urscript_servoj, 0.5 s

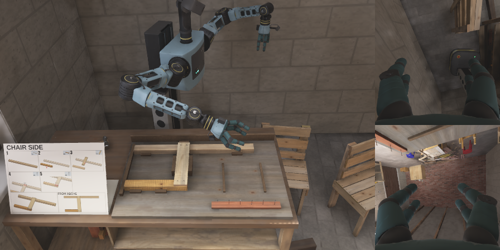R joints 60 119 -75 123 36 -4 -24, 482 -485 212, 94 3 -33, 0 100 8, 75, tips 19 -46 131, 19 45 131, -19 45 131, -19 -45 131. L joints 156 85 -137 106 -80 107 -70, 389 434 215, 0 0 -100, 0 -100 0, 112, tips 19 66 131, 19 -66 131, -19 -66 131, -19 66 131. Torso joints 626. Base. Camera 688 -1493 1083, -32 72 -61, 93 36 -6
servoj([1.0389, 2.0731, -1.3041, 2.1454, 0.6211, -0.0661, -0.4148]) # right
rq_move(84) # right
set_thumb([0.019, -0.046, 0.131]) # right
set_index([0.019, 0.045, 0.131]) # right
set_middle([-0.019, 0.045, 0.131]) # right
set_ring([-0.019, -0.045, 0.131]) # right
servoj([2.7247, 1.4865, -2.3977, 1.8497, -1.4011, 1.8609, -1.2202]) # left
rq_move(0) # left
set_thumb([0.019, 0.066, 0.131]) # left
set_index([0.019, -0.066, 0.131]) # left
set_middle([-0.019, -0.066, 0.131]) # left
set_ring([-0.019, 0.066, 0.131]) # left
set_torso([0.626])
set_base([0.000, 0.000, 0.0000])

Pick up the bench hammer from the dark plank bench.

servoj([0.8647, 2.0570, -0.9230, 2.2497, 1.4487, -0.9572, 0.1016]) # right
rq_move(85) # right
servoj([2.7244, 1.4877, -2.3982, 1.8502, -1.4018, 1.8603, -1.2204]) # left
